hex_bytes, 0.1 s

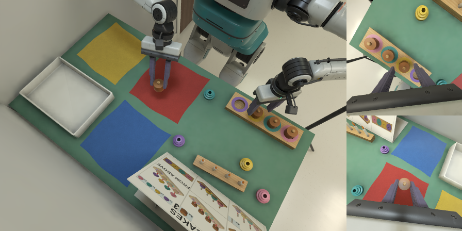R -52 714 414, -11 90 -41, -97 0 26, 40. L 332 745 317, 0 100 0, -98 0 -18, 68. Base. Camera 1590, 0 93 37, 100 0 0

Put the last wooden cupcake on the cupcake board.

800800800800800800BFF80880876E800800800781800800800
